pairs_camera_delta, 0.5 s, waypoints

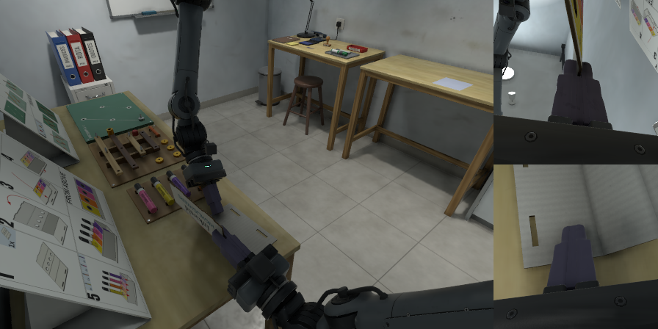R -75 112 721, 35 92 -20, -75 14 -65, 0. L -47 129 516, -68 -58 45, -73 46 -51, 2. Base. Camera 1332, -1 -81 -58

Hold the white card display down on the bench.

R: position x=+2 y=+2 z=+3 rotation rx=+0.7 ry=+0.1 rz=+0.6 | L: position x=+44 y=-29 z=+28 rotation rx=-32.2 ry=-19.6 rz=+28.8 grip=-2 | base forward=+1 left=+0 turn_left=+0.0
